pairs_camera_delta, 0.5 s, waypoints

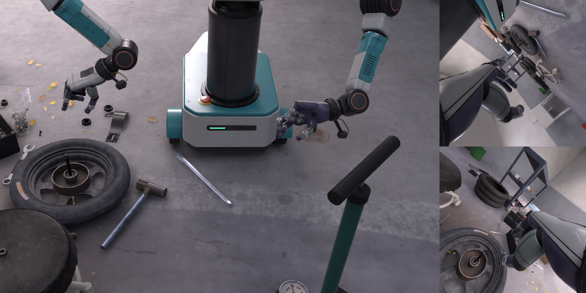R -416 -111 1501, -31 75 58, -92 -10 -37, 28, tips 15 15 122, 15 79 123, 7 36 86, -9 31 79, -18 32 70. L 194 -34 1429, -53 55 -64, 84 26 -47, 40, tips 15 -20 122, 24 -75 123, 6 -75 123, -8 -31 78, -18 -32 70. Camera 1216, 4 -76 -65

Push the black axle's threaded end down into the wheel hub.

done
